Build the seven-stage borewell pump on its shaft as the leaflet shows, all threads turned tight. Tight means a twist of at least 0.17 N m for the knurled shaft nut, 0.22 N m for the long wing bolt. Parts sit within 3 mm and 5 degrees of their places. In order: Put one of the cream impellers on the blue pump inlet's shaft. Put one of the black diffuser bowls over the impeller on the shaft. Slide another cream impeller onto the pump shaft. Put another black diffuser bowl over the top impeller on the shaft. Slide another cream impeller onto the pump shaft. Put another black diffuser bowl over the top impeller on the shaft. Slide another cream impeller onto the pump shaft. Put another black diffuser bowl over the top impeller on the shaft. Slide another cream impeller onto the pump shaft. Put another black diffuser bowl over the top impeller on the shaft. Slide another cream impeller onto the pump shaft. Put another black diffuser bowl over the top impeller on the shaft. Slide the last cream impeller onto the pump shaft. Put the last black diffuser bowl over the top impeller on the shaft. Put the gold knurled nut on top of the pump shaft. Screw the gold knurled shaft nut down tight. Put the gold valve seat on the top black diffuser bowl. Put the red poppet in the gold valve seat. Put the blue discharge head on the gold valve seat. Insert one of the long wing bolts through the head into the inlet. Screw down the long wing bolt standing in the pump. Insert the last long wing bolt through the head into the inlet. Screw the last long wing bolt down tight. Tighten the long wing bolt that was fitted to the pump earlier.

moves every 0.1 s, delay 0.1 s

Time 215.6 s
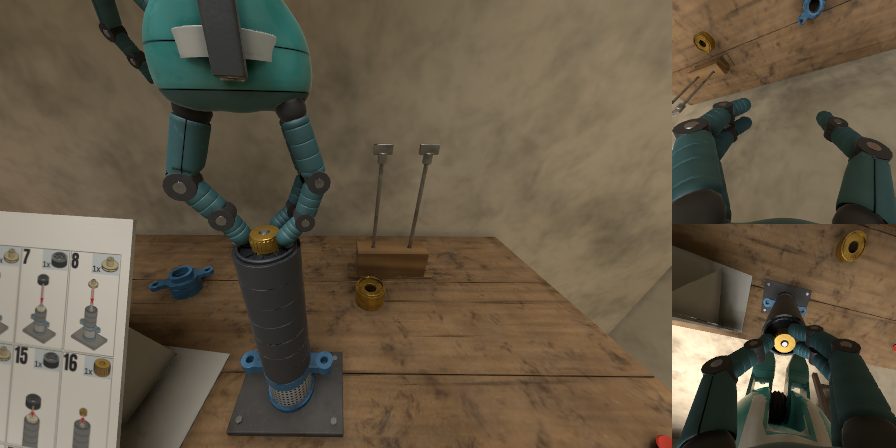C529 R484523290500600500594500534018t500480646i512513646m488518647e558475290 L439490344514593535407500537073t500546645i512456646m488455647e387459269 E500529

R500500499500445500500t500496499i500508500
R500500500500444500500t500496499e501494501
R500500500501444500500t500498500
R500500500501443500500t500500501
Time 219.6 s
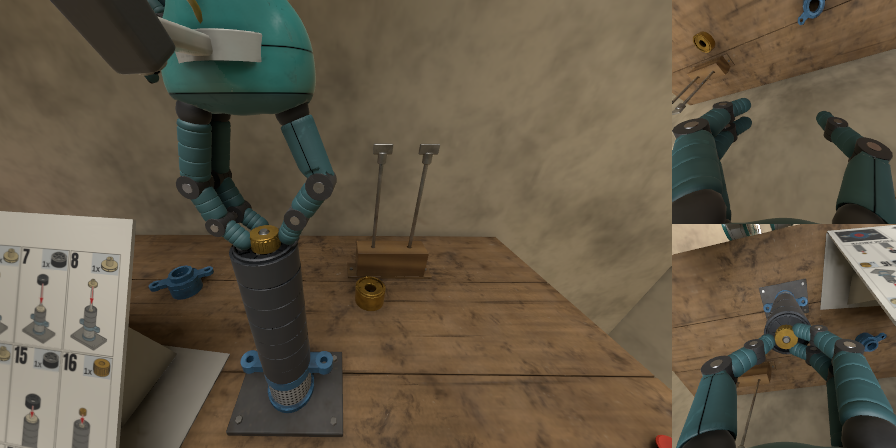C529 R485524290501600500401501514016t500482645i512517647m488512645e559472290 L439490344514593535407500537073t500546645i512456646m488455647e386459269 E500529

R500500500500498500500
hold
R500500499500499501500
hold
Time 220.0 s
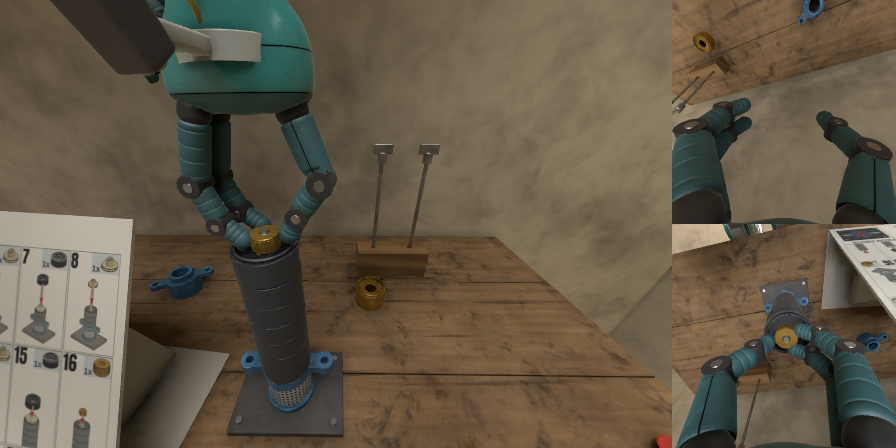C529 R485524290502600500401502512016t500482645i512518647m488511645e559472290 L439490344514593535407500537073t500546645i512456646m488455647e387459269 E500529

hold
R500500499500504501500
R500500499500507501500
R500500499500509501500
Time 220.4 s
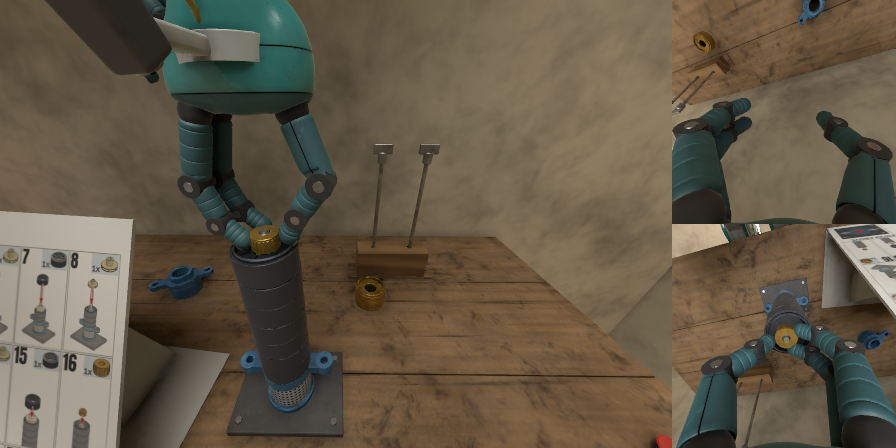C529 R485524290502600500401502516016t500482645i512518647m488511645e559472290 L439490344514593535407500537073t500546645i512456646m488455647e387459268 E500529

R499500499500509501500
R499500498500507501500m500483491
R499500497500504501500
R498500498500502501500m500495498
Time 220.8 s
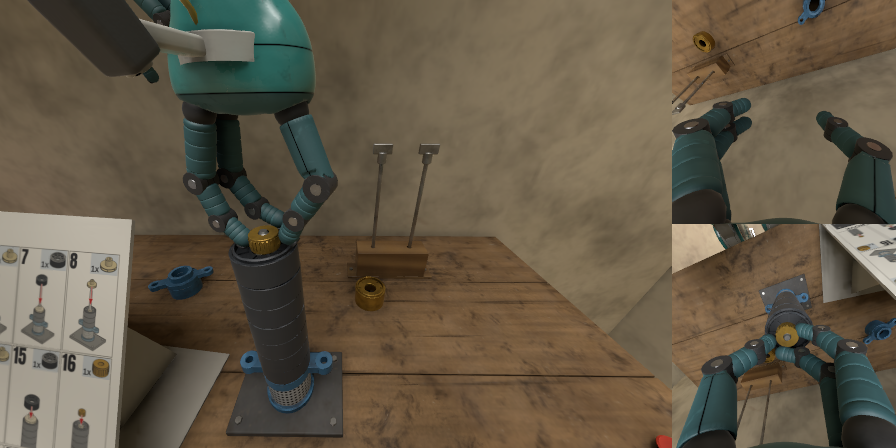C529 R485524290502600500404502527006t500483644i512520647m488494636e559472290 L439490344514593535407500537073t500546645i512456646m488455647e386459269 E500529

Rm500500501
Rt500529483
R499500501500500500500
hold
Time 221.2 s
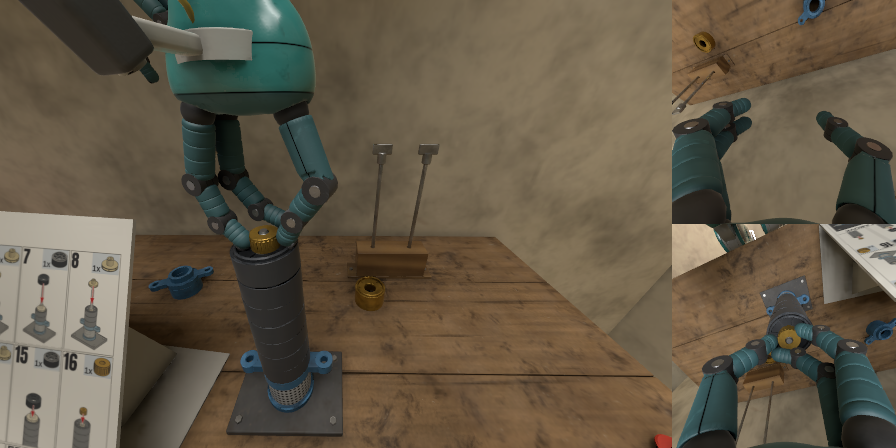C529 R486524289503600499404503528005t500485644i512520647m488493637e559472291 L439490344514593535407500537073t500546645i512456646m488455647e386459269 E500529

Rt500530483i500469486m500499500
hold
hold
hold
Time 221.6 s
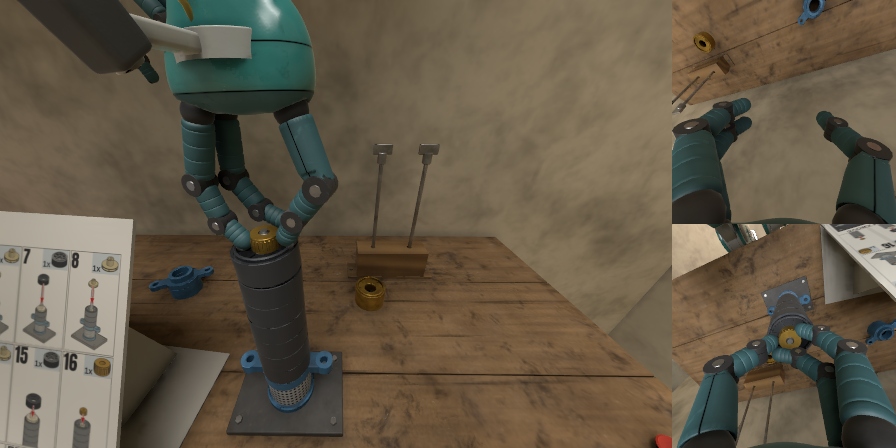C529 R486523289503600499404503528004t500485644i512520647m488494637e559472291 L439490344514593535407500537073t500546645i512456646m488455647e386459269 E500529

hold
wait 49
Rt500528484i500471487
Rt500514494i500485495
R499500502t500499500i500500501m500501500
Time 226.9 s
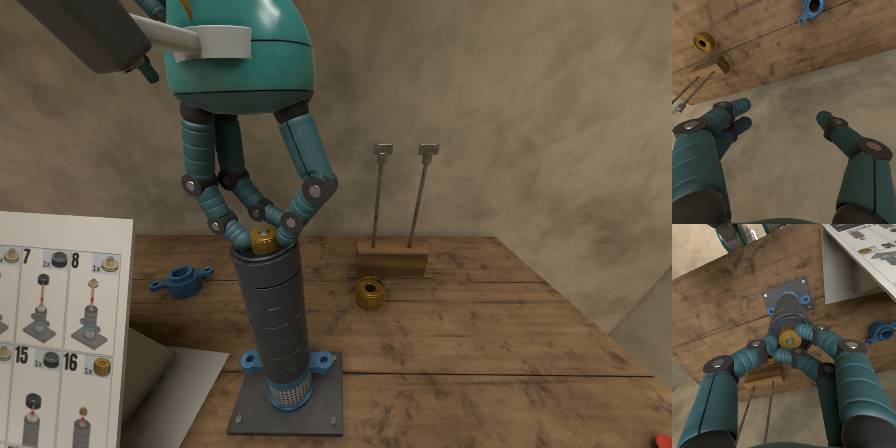C529 R486523289503600499404503528004t500485644i512520647m488493637e559472291 L439490344514593535407500537073t500546645i512456646m488455647e386459269 E500529

R499499502t500498500i500502500m500502500
R499499502500499501500t500497500i500503500m500503501
R499499502500494501500t500497500i500504500m500504501
R499500500500489501500t500496501i500504500m500514505
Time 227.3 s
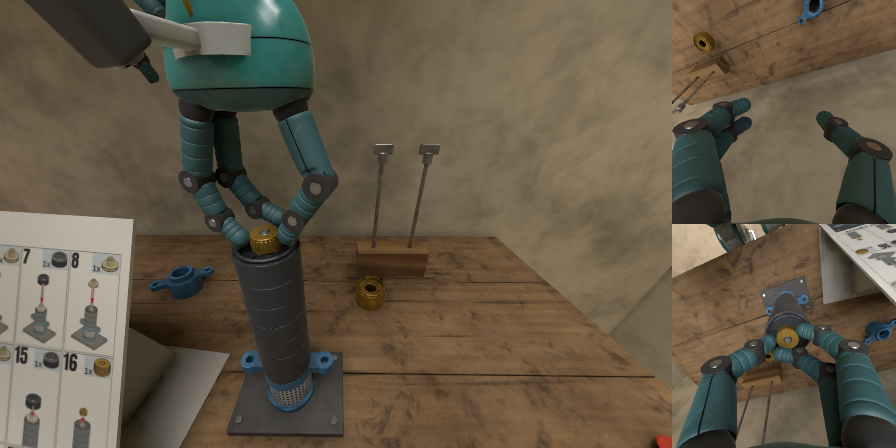C529 R485523290502600499403502526009t500482644i512522647m488495637e559472290 L439490344514593535407500537073t500546645i512456646m488455647e387459269 E500529

R499500500501486501500i500501499m500519507
R498500500501485501500t500497501m500524509
R497501500500485501500i500498499m500527509
R497502500500486501500t500498500m500529509
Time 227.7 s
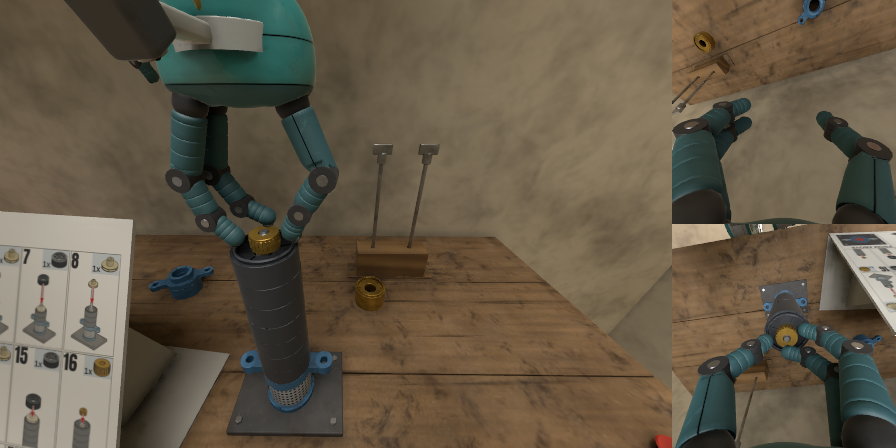C529 R485522290501600501400501505019t500479645i512523647m488505640e559471291 L439490344514593535407500537073t500546645i512456646m488455647e386459269 E500529

R497503499500486501500i500499500m500530509
R497504500500487501500t500499500m500530508
R497505500499491500500m500531508
Rm500532507
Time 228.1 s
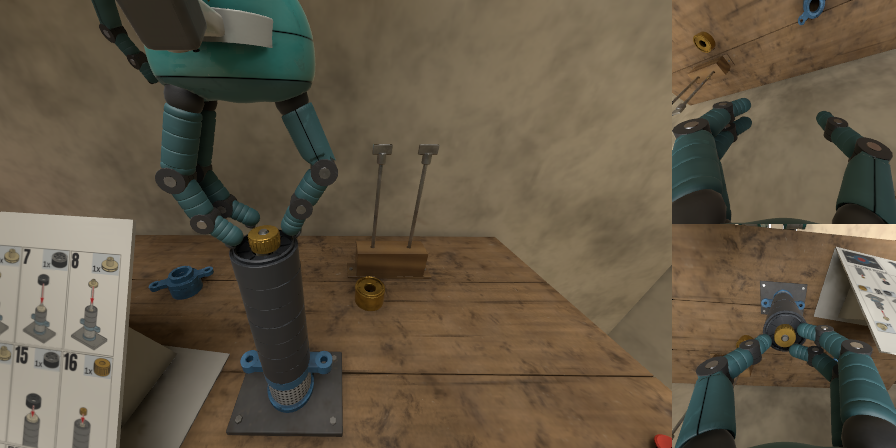C529 R484522290499600501401499485024t500477645i512522646m488514642e559471291 L439490344514593535407500537073t500546645i512456646m488455647e386459269 E500529

Rm500534507
Rm500535507
Rm500499500
R500499500m500482498
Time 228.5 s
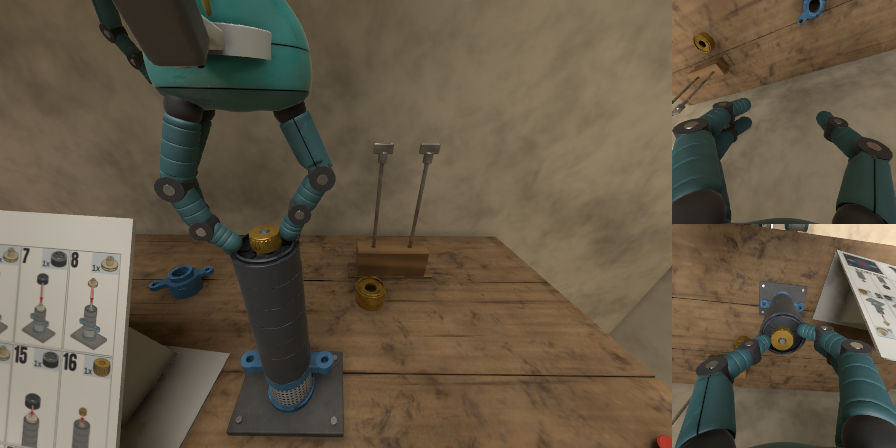C529 R484523290500600500401500484039t500477645i512522646m488543649e559472290 L439490344514593535407500537073t500546645i512456646m488455647e387459269 E500529

R501499500m500479497
hold
Rm500494499
hold
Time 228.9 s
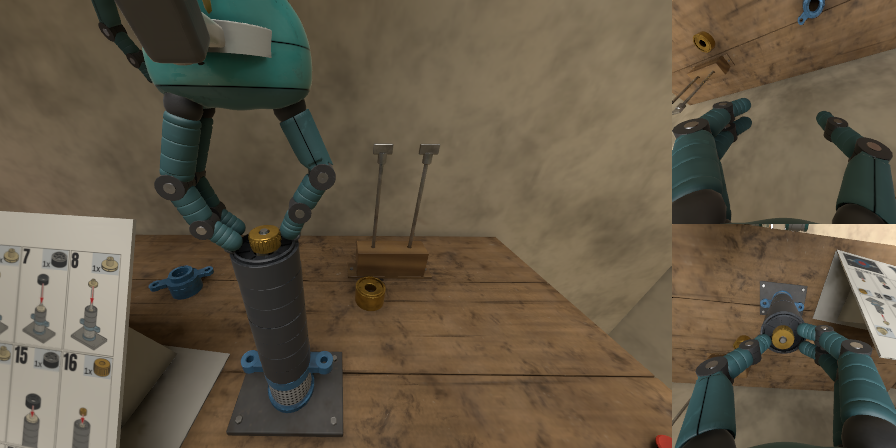C529 R484523290500600500401500484029t500477645i512522646m488523647e559472290 L439490344514593535407500537073t500546645i512456646m488455647e387459269 E500529

hold
R501501499t500504500i500495500m500495500
R503501499m500495500
Rt500504500i500495500m500495500
R501501500t500504500i500495500m500495500
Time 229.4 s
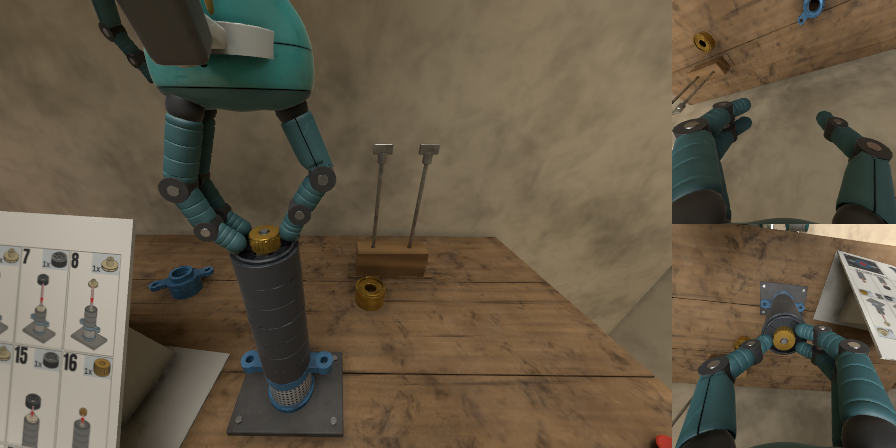C529 R485523289500600500401500484022t500480645i512518646m488519647e560472290 L439490344514593535407500537073t500546645i512456646m488455647e387459269 E500529

Rt500504500i500495500m500499500
Rt500499500i500499500m500499500
Rt500512495i500491496m500489496
Rt500524488i500482492m500479491
R500501500t500532482i500475488m500473487
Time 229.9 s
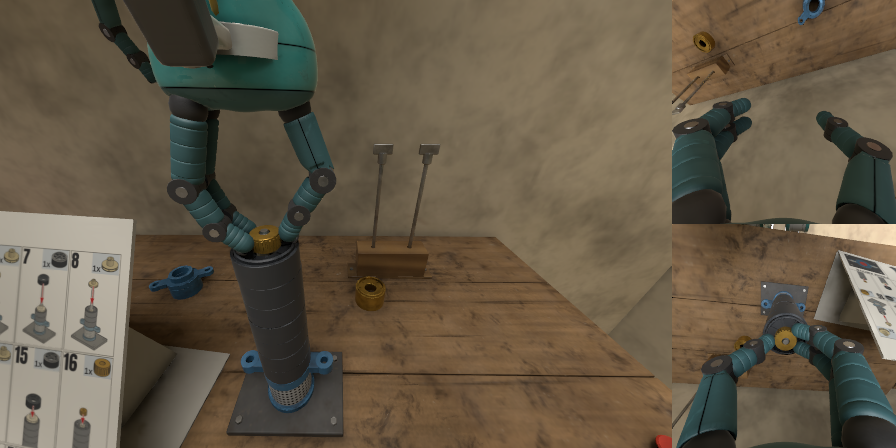C529 R485523289500600500401500484016t500483645i512515646m488517647e560472290 L439490344514593535407500537073t500546645i512456646m488455647e387459269 E500529

hold
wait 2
R499501499
hold
hold
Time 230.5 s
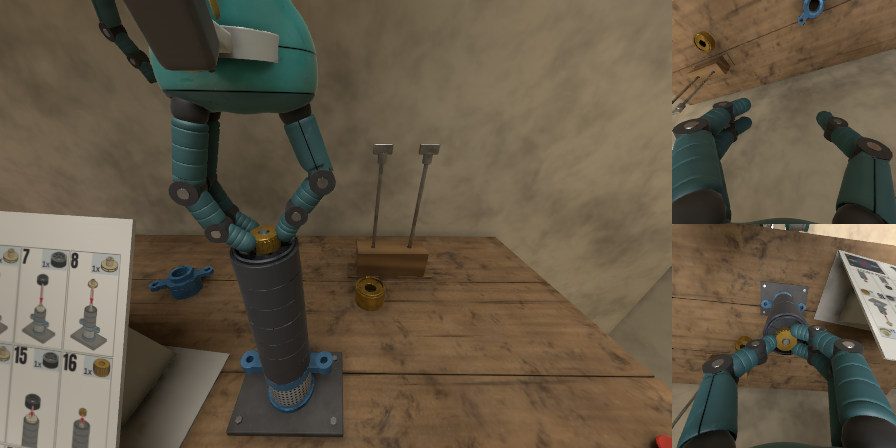C529 R485523290499600500401499484014t500484644i512514646m488515646e560472290 L439490344514593535407500537073t500546645i512456646m488455647e386459269 E500529

R499501499500506500500
R499501499500513500500
R499501499500515500500
R499501499500515500500
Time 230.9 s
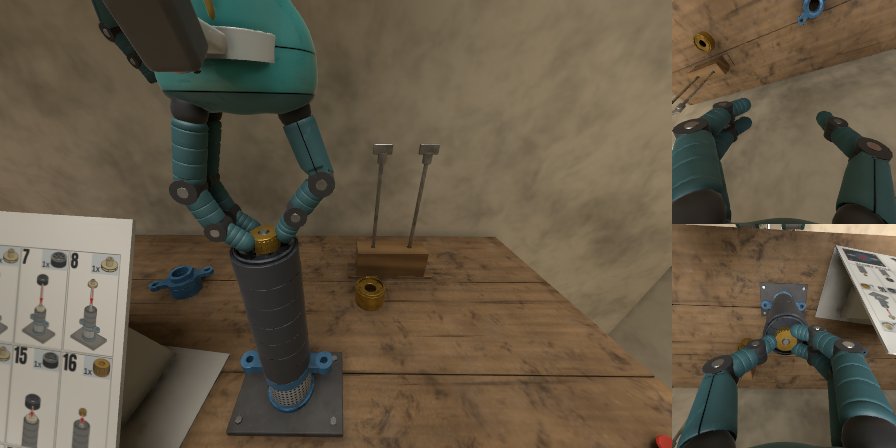C529 R485524290499600500400499497014t500484644i512515646m488515646e560473290 L439490344514593535407500537073t500546645i512456646m488455647e386459269 E500529

R499501499500515500500
R498501499499515500500
R498501499499515500500
R498501499500515500500
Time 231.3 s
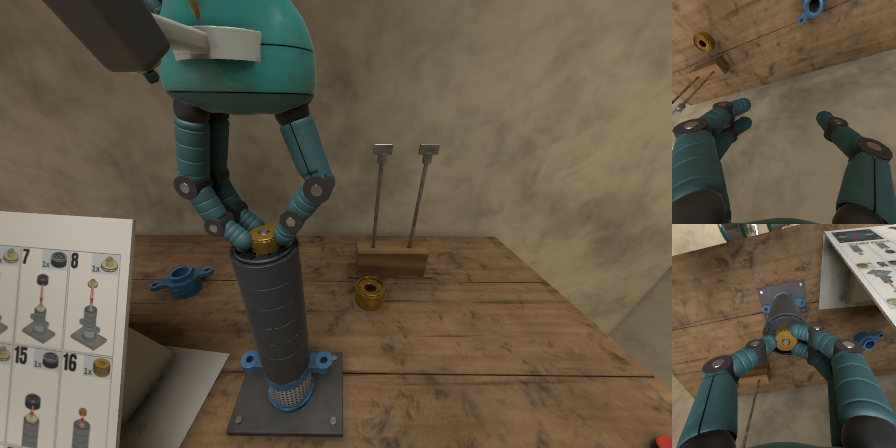C529 R484524289499600500402499519013t500484644i512514646m488515646e560473290 L439490344514593535407500537073t500546645i512456646m488455647e386459269 E500529

R498501499500515500500
R498501499500515500500
R498501499500515500500
R498501499500515500500
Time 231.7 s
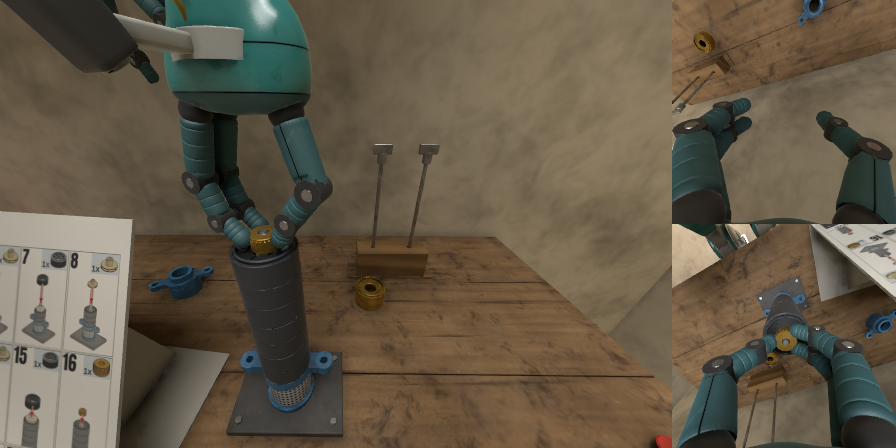C529 R484524289499600500409499540013t500484644i512514646m488515646e559473290 L439490344514593535407500537073t500546645i512456646m488455647e386459269 E500529

R498501499499515500500
R498501499499515500500
R498501499500515500500
R498501499500515500500e499498500
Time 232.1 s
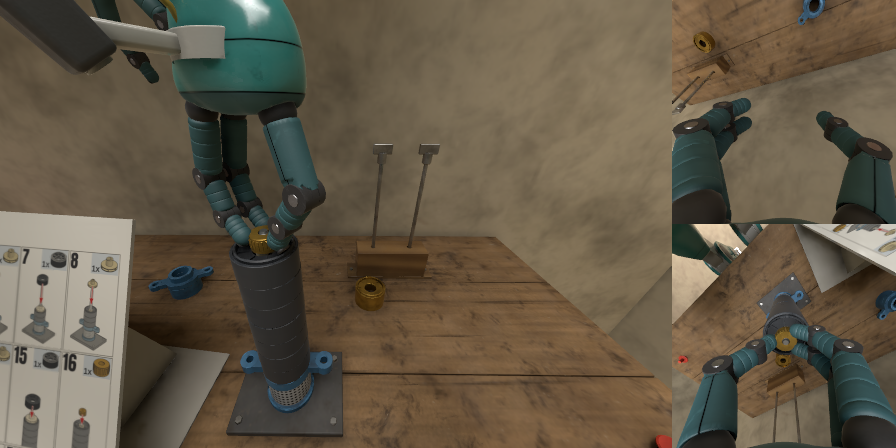C529 R484524289500600500420500560014t500484644i512514646m488515646e559474290 L439490344514593535407500537073t500546645i512456646m488455647e386459269 E500529

R498501500500515500500
R498501500500515500500
R498501500500515500500
R498501500499515500500
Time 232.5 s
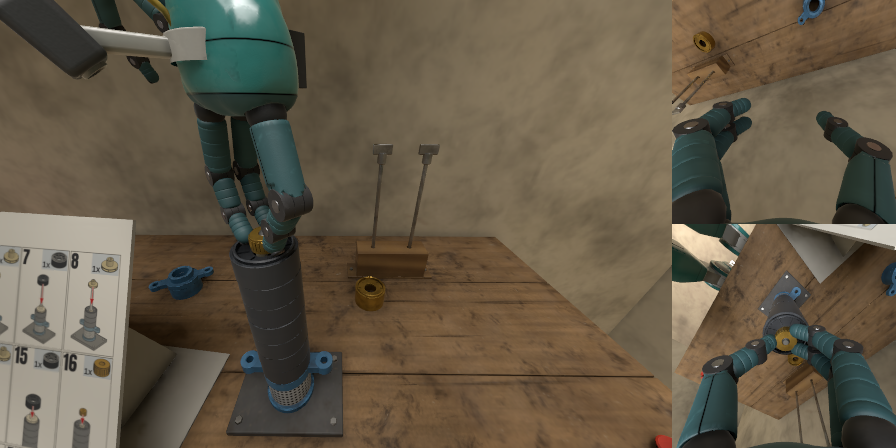C529 R484524289500600500435499576014t500484644i512514646m488515646e559474290 L439490344514593535407500537073t500546645i512456646m488455647e386459269 E500529

R498501500499516500500
R498501500500516500500
R498501500500515500500
R498501500500515501500
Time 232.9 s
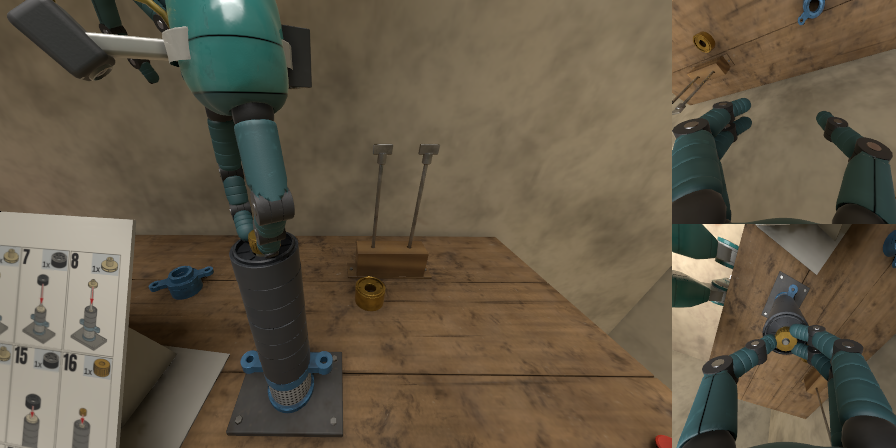C529 R484524289500600500455500589014t500484644i512514646m488515646e559474290 L439490344514593535407500537073t500546645i512456646m488455647e386459269 E500529

R498501500500515501500
R498501500499515500500
R498501501499515500500
R498501501500515500500
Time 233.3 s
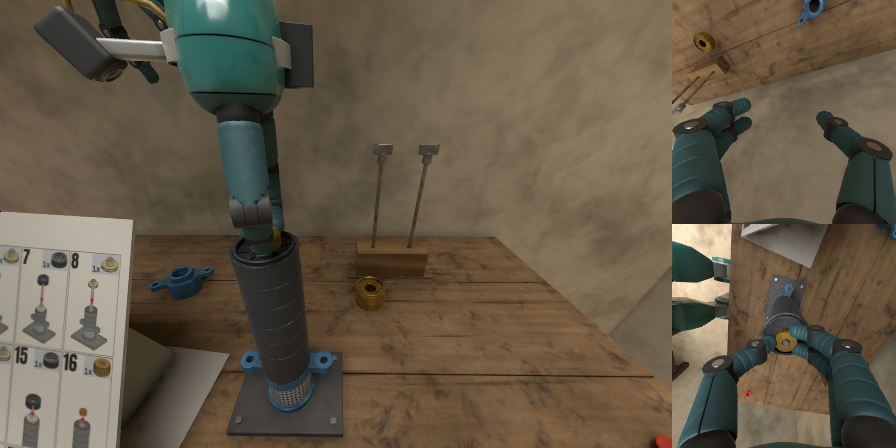C529 R484524289499600500476500597013t500484644i512513645m488515646e559475290 L439490344514593535407500537073t500546645i512456646m488455647e386459269 E500529

R499501500500515500500
R499501501500515500500
R499501501499515500500
R499501501499516500500
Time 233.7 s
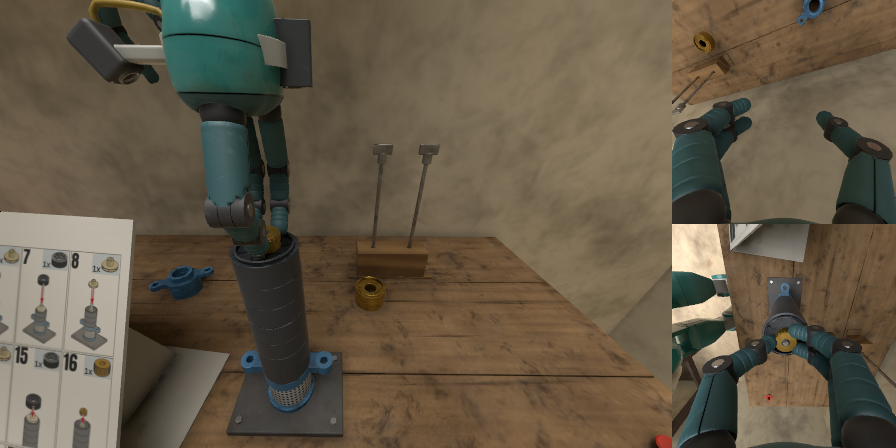C529 R484524289500600500498500600013t500484644i512513645m488515646e558476290 L439490344514593535407500537073t500546645i512456646m488455647e386459269 E500529

R499501501500516500500
R499501501500515500500
R499501501500515500500
R499501501500515500500
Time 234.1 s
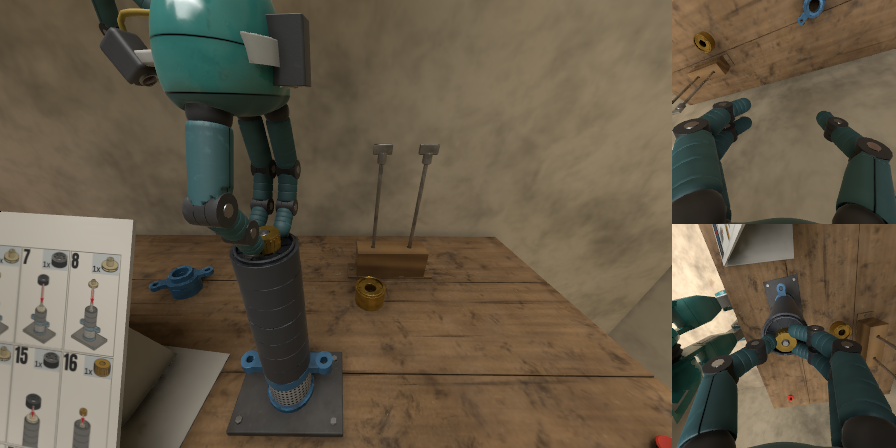C529 R484524289500600500521500598013t500484644i512513645m488516646e558476290 L439490344514593535407500537073t500546645i512456646m488455647e386459269 E500529

R499501501500515500500
R499501501499515500500e500498500
R499501501499515500500
R499500501500516500500
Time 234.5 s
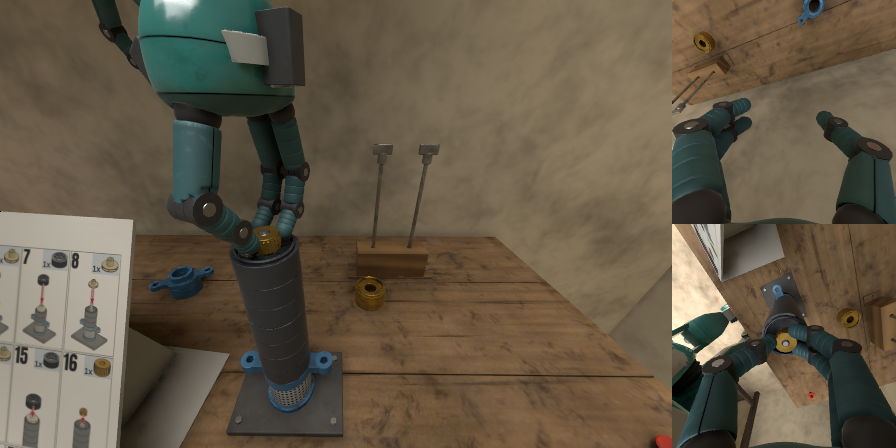C529 R483524289500600500539500592013t500484644i512512645m488516646e558476290 L439490344514593535407500537073t500546645i512456646m488455647e386459269 E500529

R499500501500516501500
R499501501500515501500
R500501501500515500500
R500500500500514500500
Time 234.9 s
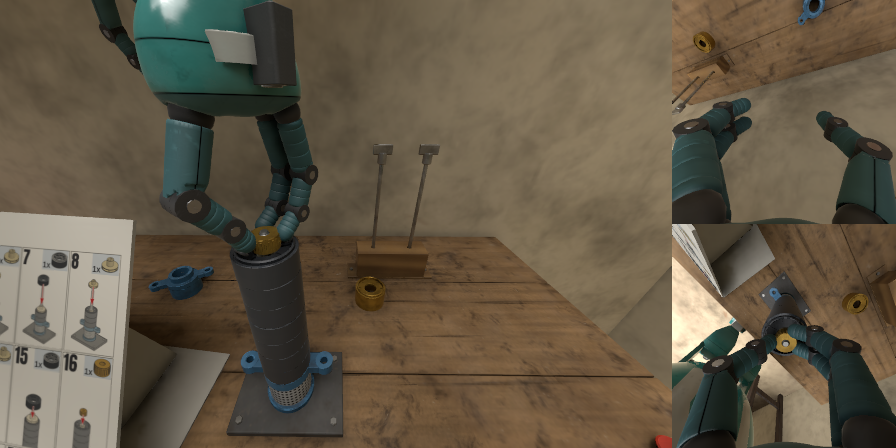C529 R483524290499600500561500579013t500484644i512512645m488516646e558476290 L439490344514593535407500537073t500546645i512456646m488455647e386459269 E500529

R499501500500509500500
hold
R500500500
hold
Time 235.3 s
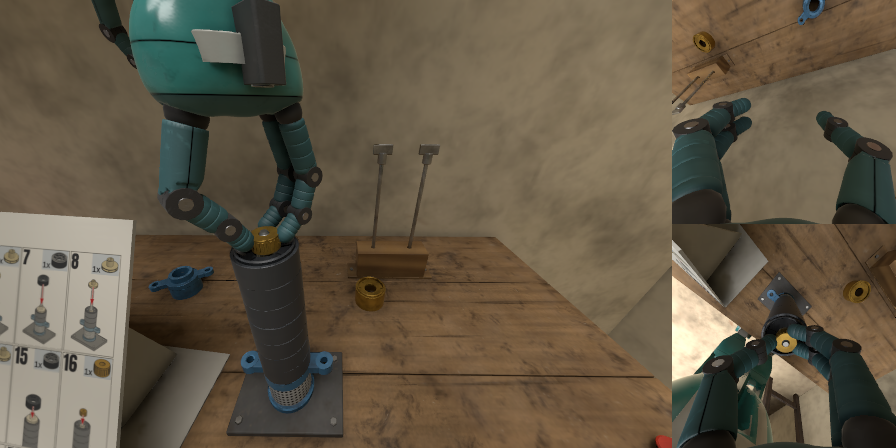C529 R483524290500600501569500572013t500484644i512512645m488516646e558477290 L439490344514593535407500537073t500546645i512456646m488455647e386459269 E500529

R500501500499501500500
R500501500499504500500
R500500500500507501500
R500501500500508501500
R500501500500508500500
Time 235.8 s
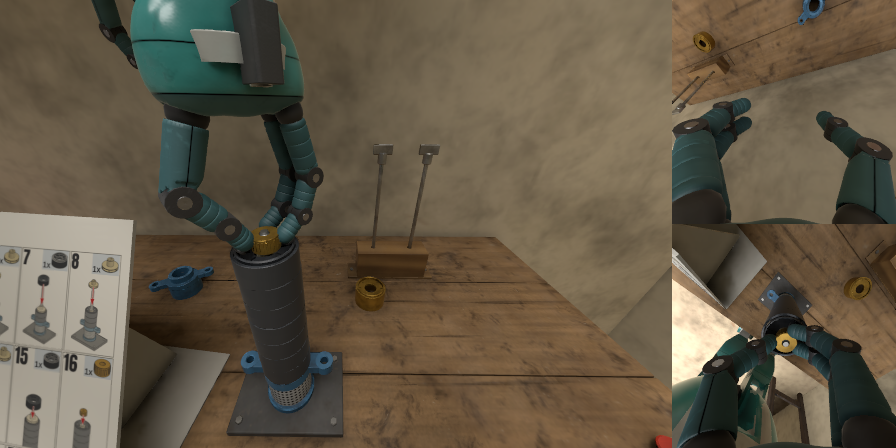C529 R483524290499600500574500568013t500484644i512512645m488516646e558477290 L439491344514593535407500537073t500546645i512456646m488455647e387459269 E500529

R499500500500508500500
R499500500499508500500i500480490m500473488
R500501500499508500500
R500501500500508500500
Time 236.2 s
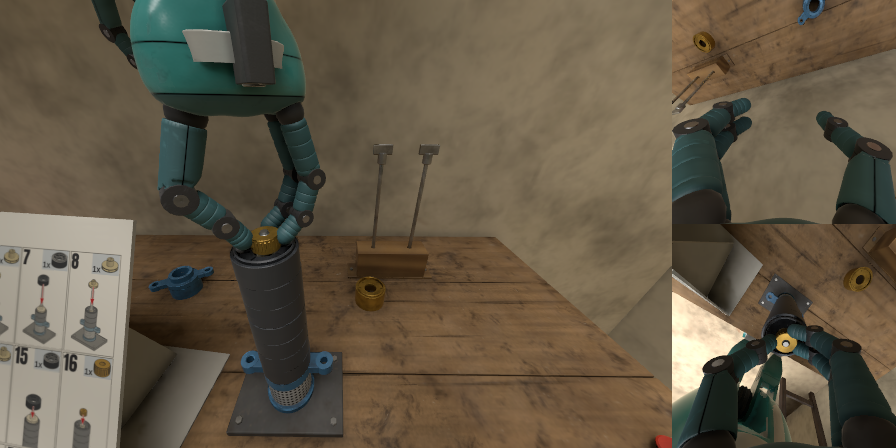C529 R483524290500600500581500559013t500484644i512512645m488516646e558477290 L439491344514593535407500537073t500546645i512456646m488455647e387459268 E500529

R500500500500507500500
R500500500500507501500
R500501500500508501500
R500501500500509500500
